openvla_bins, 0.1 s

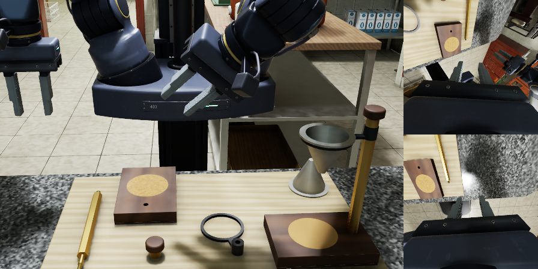R -300 -47 777, -1 90 44, -100 3 -7, 40. L -34 -55 685, -66 48 58, -74 -54 -39, 36. Base. Camera 1271, 1 -90 -43

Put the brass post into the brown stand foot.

141 142 122 128 128 128 93 128 128 127 128 126 130 83 128 128 128
